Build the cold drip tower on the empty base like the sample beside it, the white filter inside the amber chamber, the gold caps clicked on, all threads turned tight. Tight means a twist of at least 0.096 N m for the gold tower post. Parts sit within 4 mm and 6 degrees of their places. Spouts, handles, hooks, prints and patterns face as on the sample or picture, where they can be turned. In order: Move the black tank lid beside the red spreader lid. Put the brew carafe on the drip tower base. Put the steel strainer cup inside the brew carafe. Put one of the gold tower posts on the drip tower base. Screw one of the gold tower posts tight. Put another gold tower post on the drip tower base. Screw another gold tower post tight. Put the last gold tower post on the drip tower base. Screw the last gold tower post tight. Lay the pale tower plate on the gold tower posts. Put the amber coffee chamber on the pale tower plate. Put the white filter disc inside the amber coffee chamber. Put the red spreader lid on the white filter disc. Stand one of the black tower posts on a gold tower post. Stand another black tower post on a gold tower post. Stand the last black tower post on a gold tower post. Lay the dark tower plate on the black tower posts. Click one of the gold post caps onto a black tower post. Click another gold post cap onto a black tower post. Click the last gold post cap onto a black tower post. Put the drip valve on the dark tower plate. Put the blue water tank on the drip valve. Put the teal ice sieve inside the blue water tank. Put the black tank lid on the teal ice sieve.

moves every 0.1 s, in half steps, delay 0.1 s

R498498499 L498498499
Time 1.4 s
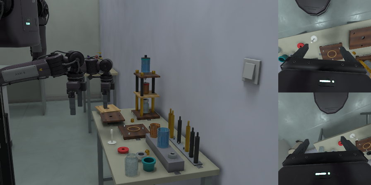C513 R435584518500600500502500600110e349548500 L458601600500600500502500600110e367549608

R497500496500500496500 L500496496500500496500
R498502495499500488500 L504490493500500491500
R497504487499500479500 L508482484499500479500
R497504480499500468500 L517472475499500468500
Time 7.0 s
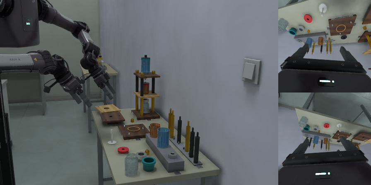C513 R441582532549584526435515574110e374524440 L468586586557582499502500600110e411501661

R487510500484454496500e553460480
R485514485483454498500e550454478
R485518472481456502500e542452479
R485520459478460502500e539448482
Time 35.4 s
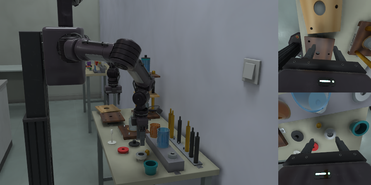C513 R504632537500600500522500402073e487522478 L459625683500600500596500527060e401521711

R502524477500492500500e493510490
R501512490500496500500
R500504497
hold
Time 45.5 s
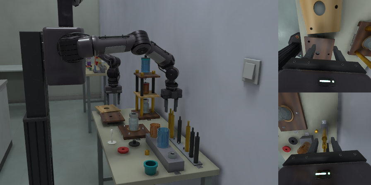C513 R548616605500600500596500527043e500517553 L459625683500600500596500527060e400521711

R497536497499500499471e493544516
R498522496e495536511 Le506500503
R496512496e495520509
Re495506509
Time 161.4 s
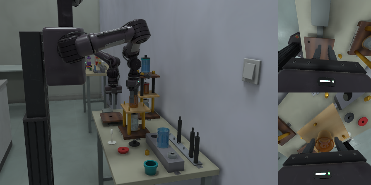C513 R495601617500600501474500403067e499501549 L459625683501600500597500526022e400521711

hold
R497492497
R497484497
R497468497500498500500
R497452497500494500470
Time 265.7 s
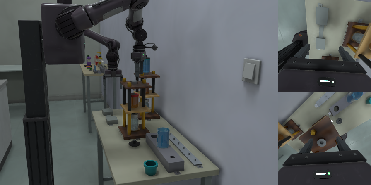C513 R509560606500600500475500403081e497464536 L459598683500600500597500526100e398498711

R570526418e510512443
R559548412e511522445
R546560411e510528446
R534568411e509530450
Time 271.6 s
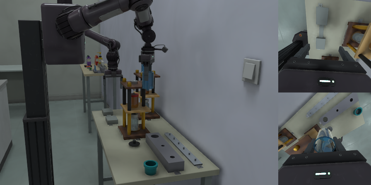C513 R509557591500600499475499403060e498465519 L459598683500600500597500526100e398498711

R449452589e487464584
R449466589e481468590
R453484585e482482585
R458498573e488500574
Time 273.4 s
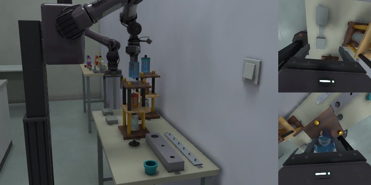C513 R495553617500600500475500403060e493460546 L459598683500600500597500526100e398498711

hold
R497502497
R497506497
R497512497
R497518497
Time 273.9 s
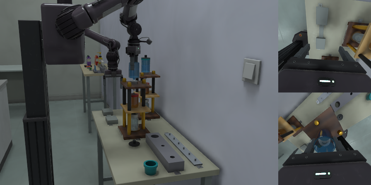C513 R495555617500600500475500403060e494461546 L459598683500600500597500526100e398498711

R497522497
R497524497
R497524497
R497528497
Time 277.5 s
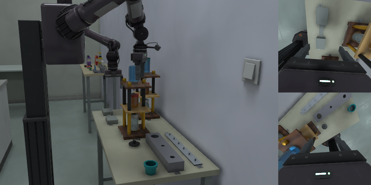C513 R504564568500600499475499403081e493463501 L459598683500600500597500526100e398497711

R512582415e498564435
R513582416e494580431
R515582415501502499500e483590425
R513582413e473584430
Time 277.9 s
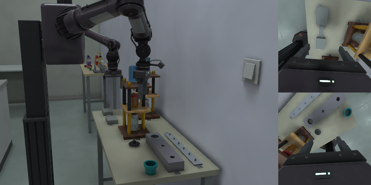C513 R507582550500600500475500403081e490480486 L459598683500600500597500526100e398498711

R513582413e467572441
R512582415e463566449
R512582415e464556457
R513582416e468542467 Le508496500
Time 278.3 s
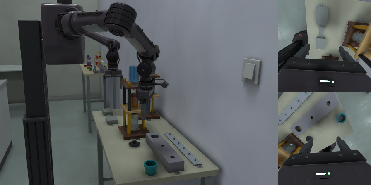C513 R510601531500600500474500403081e482494473 L459598682500600500597500526100e398498711

R513580419e473536477
R513582419e480530484
R511580425
R510572438
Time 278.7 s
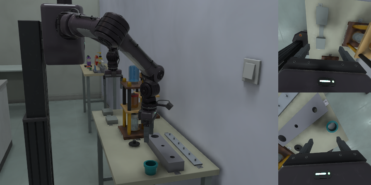C513 R513619513500600500474500403081e477501469 L459598682500600500597500526100e398498711

R504558455e497530503
R503544470e499528504
R500528483e504516507
R500514494e507508507
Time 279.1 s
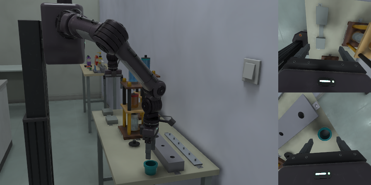C513 R515630506500600500474500403081e477506470 L459598682500600500597500526100e398497711

R499504499e504504504
Re504502504
hold
hold
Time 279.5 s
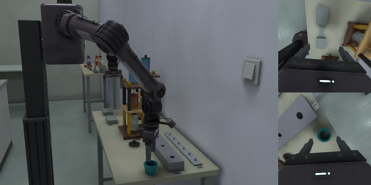C513 R515631506500600500474500403081e477506470 L459598682500600500597500526100e398497711

hold
hold
R499498501
hold
R499498501
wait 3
R497508500
R497516500
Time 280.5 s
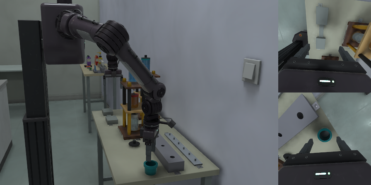C513 R515631506500600500474500403081e477507470 L459598682500600500597500526100e398497711

R497526500
R500534500
R500534500
R497530500500500500477
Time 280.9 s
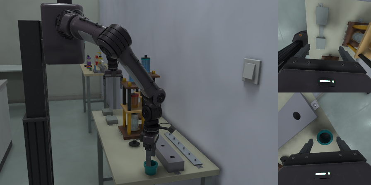C513 R515638506500600500474500403081e480510474 L459598682500600500597500526100e398497711

R497520500
R499510499
R499502499500500500500
hold
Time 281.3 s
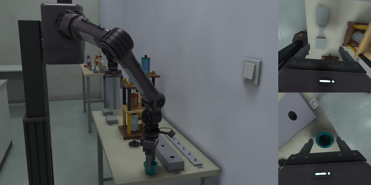C513 R515641506500600500474500403063e481512475 L459598682500600500597500526100e398497711

hold
hold
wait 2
R497494500
R499490501
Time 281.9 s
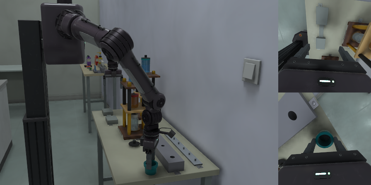C513 R515641506500600500474500403061e481512475 L459598682500600500597500526100e398497711

R497478506
R495464514
R494444527
R491428541
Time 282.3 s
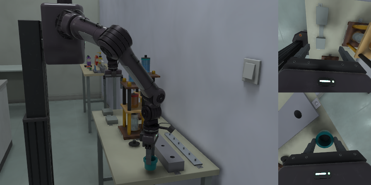C513 R514633509500600500474500403061e479508472 L459598682500600500597500526100e398497711

R490414554e500466492
R487406563
R485402568
R485400571
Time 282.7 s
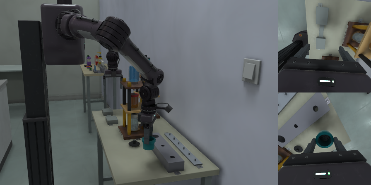C513 R511610525500600500474500403061e479502471 L459598683500600500597500526100e398497711

R486402570
R486404573
R485404574e536470534
R485404574e541454544 Le510494501
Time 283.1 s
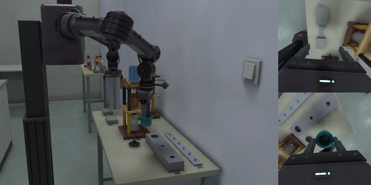C513 R509592539500600500474500403061e483496475 L459598682500600500597500526100e398497711

R484406575e542430554
R484406575e538414564
R485404577e529398571
R484408578e519402573
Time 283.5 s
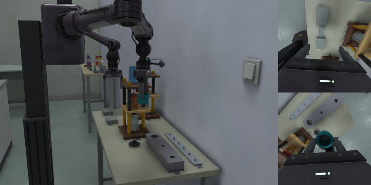C513 R506571556500600500474500403061e491478488 L459598683500600500597500526100e398497711

R484410578e509410575
R484412581e503424575
R484416584e495426578
R482420585e491434579
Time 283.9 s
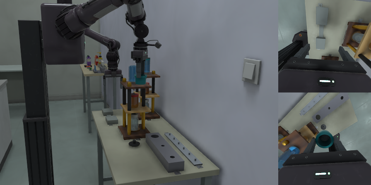C513 R503552574500600499474499403061e491459504 L459598683500600500597500526100e398497711

R483426591e492450584
R480434597e484450590
R480450600e483458597
R480466602e488478599
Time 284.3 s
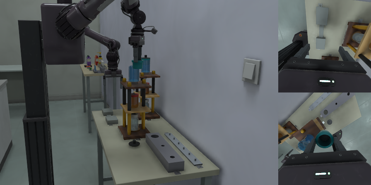C513 R499537596500600499474499403061e488448524 L459598683500600500597500526100e399496711

R481486595e494498594
R482500583e495508584
R487508560e497510564
R491510538e497510544
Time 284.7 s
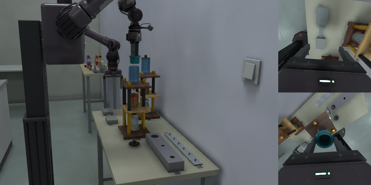C513 R495536615500600499474499403061e487448541 L459598683500600500597500526100e399496711

R495508517
R496506504
hold
hold
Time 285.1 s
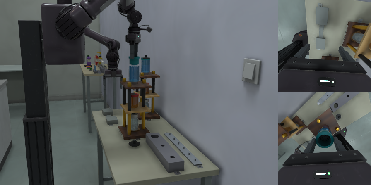C513 R495538618500600500474500403061e487449544 L459598683500600500597500526100e399497711

hold
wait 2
R498500493
hold
hold
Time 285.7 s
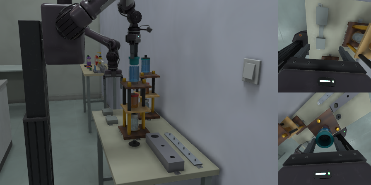C513 R495538617500600500474500403061e487449544 L459598683500600500597500526100e399497711

hold
hold
R499500499
R497506497
R497514497
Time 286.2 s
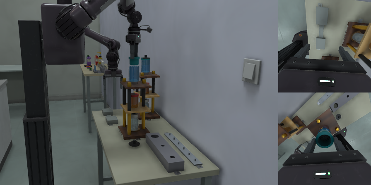C513 R495538617500600500474500403061e487450544 L459598683500600500597500526100e399497711

R497522497
R497530497
R497534497
R497532497
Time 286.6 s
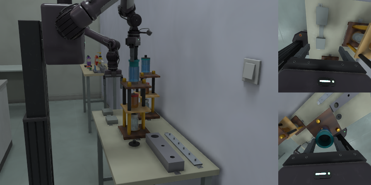C513 R495545618500600500474500403061e489453545 L459598683500600500597500526100e399497711

R498524496
R498514496
R497506497
R497502497
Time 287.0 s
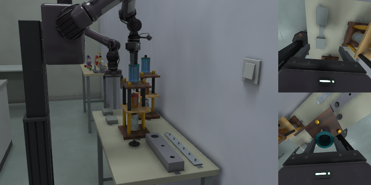C513 R495549617500600500474500403061e490455546 L459598683500600500597500526100e399497711

hold
hold
R499502499500500500512
hold
hold
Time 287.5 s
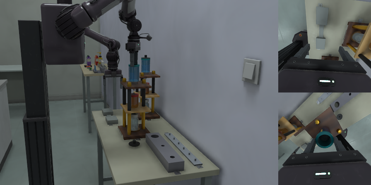C513 R495549618500600500474500403061e490455546 L459598683500600500597500526100e399497711

hold
hold
hold
R497494494
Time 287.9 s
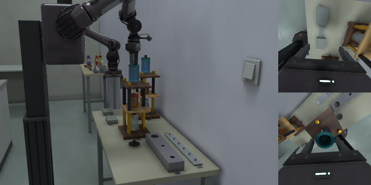C513 R495549618500600500474500403073e490455546 L459598683500600500597500526100e399497711

R498490496
R501480493500502500470
R504466487500506500500
R512460470500514500500
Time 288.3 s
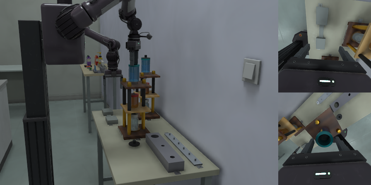C513 R495545617500600500472500404073e489453544 L459598683500600500597500526100e399497711

R523462450500524500500
R526482429500532500500e507494440
R526510412500538500500e514506427
R517540403500540500500e519524425
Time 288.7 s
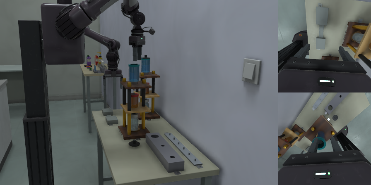C513 R501542603500600500451500413043e491452530 L459598683500600500597500526100e399497711

R502564408500542500500e522538427
R488582420500542500500e523546441
R481594433500540500500e523552458
R480604445500538500500e525558474
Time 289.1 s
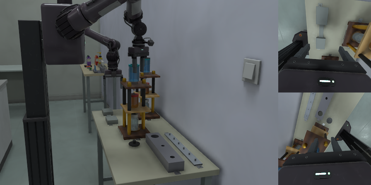C513 R500559585500600500426500432043e496461516 L459598683500600500597500526100e398497711

R482610458500534500500e525562488
R486614468500524500500e526566502
R491618475500516500500e524570512
R491620480e522572521
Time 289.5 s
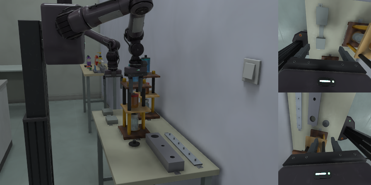C513 R497585578499600500414499449043e501476515 L459598683500600500597500526100e398496711

R493620485e519590512
R494618489501500499500e514614500
R496618490e504608501 Le507502498
R497614489e499588513
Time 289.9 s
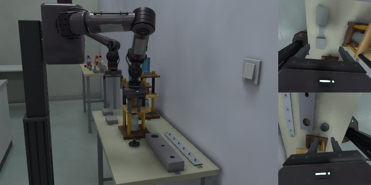C513 R496612575500600500414499449043e504497517 L459598683500600500597500526100e399496711

R497606494e492590512
R497590497
R497570497
R500544497
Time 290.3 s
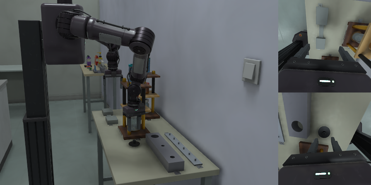C513 R496633575500600500414500449043e502513519 L459598683500600500597500526100e398497711

R500524497
R499510499
hold
hold
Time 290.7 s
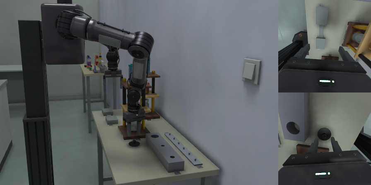C513 R496636575500600500414500449043e502515520 L459598683500600500597500526100e398497711

hold
R500506497
R500516497e494520500
R499526499500502500500e490534499
R500534497e489534503
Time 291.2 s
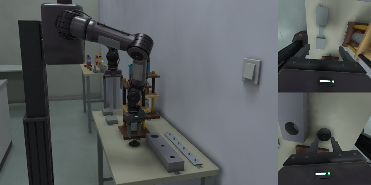C513 R496639575500600500414500450043e501519520 L459598683500600500597500526100e398497711

R499534499
R499530499500500500467
R499520499
R499510499
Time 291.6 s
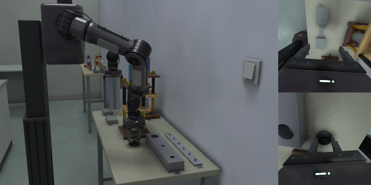C513 R496646575500600500413500450043e499524521 L459598683500600500597500526100e398497711

hold
hold
hold
hold
